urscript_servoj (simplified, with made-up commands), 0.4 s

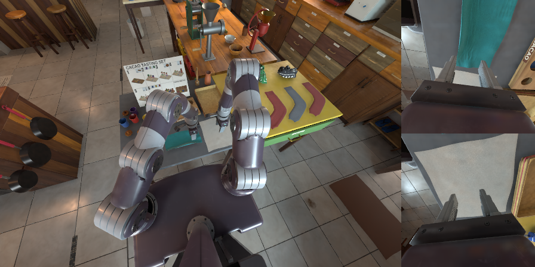R joints 15 44 18 104 2 14 74, 419 -282 89, 1 1 -100, 100 -2 1, 52. L joints -38 64 -5 92 -1 29 -52, 422 -95 86, 0 1 -100, 100 -2 0, 53. Torso joints 827. Base. Camera 6 -21 845, 47 -14 -87, -30 -96 0
right: servoj([0.2576, 0.7705, 0.3148, 1.8093, 0.0434, 0.2388, 1.2865])
right: rq_move(114)
left: servoj([-0.6710, 1.1233, -0.0897, 1.6032, -0.0249, 0.5057, -0.8994])
left: rq_move(112)
set_torso([0.827])
set_base([0.000, 0.000, 0.0000])

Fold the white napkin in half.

right: servoj([0.4506, 0.8839, 0.2836, 1.6613, -0.0144, 0.2964, 1.1580])
left: servoj([-0.7875, 1.3426, -0.1548, 1.2470, -0.0089, 0.7029, -0.7982])
set_base([0.000, 0.000, 0.0002])
